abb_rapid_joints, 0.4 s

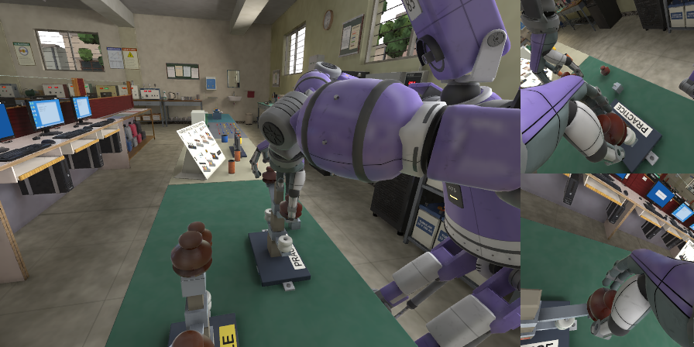R joints 145 32 -114 115 69 -78 104, 526 -90 215, -2 0 -100, 95 -30 -2, 57, tips 14 10 124, 24 82 125, 7 82 125, -10 41 60. L joints 127 48 -95 97 124 -67 -54, 483 105 214, -1 2 -100, 13 99 1, 56, tips 16 -10 124, 24 -82 125, 7 -82 126, -11 -41 60. Torso joints 384. Base. Camera 557 574 456, -1 -94 -34, -100 0 2
T_ROB_R: MoveAbsJ [144.7,31.7,-114.3,115.0,68.5,-78.4,103.5], vmax, fine, tool0;
T_ROB_R: g_MoveTo 56.9;
T_ROB_R: Set_thumb [14.0,9.9,124.4];
T_ROB_R: Set_index [24.0,81.7,125.3];
T_ROB_R: Set_middle [6.5,81.9,125.5];
T_ROB_R: Set_ring [-9.6,41.1,60.4];
T_ROB_L: MoveAbsJ [126.8,47.6,-95.4,97.2,124.0,-66.7,-54.4], vmax, fine, tool0;
T_ROB_L: g_MoveTo 56.5;
T_ROB_L: Set_thumb [15.9,-10.4,124.5];
T_ROB_L: Set_index [23.7,-82.2,125.2];
T_ROB_L: Set_middle [6.7,-81.5,125.5];
T_ROB_L: Set_ring [-10.7,-41.4,59.8];
Set_torso [384.1];
Set_base [0.0,0.0,0.0];

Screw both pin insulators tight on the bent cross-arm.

T_ROB_R: MoveAbsJ [143.2,44.8,-114.0,115.0,74.1,-51.0,51.9], vmax, fine, tool0;
T_ROB_R: g_MoveTo 56.7;
T_ROB_R: Set_thumb [14.8,10.9,124.4];
T_ROB_R: Set_index [23.9,82.4,125.2];
T_ROB_R: Set_middle [6.5,82.5,125.5];
T_ROB_R: Set_ring [-9.6,40.4,65.7];
T_ROB_L: MoveAbsJ [139.6,54.6,-109.6,117.3,93.5,-46.0,9.1], vmax, fine, tool0;
T_ROB_L: Set_thumb [16.2,-10.5,124.4];
T_ROB_L: Set_index [23.7,-83.1,125.2];
T_ROB_L: Set_middle [6.7,-82.0,125.5];
T_ROB_L: Set_ring [-9.7,-40.3,65.0];
